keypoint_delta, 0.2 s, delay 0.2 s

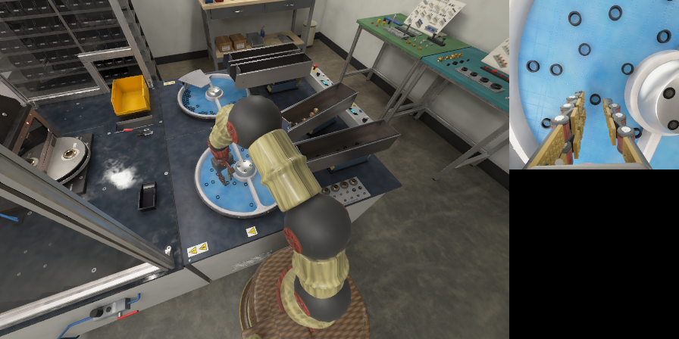R -140 860 552, 1 100 0, 79 0 61, 27. Base. Camera 902, 0 81 58, 100 0 0

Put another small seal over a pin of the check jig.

R501501502499500499499500499 B500500500
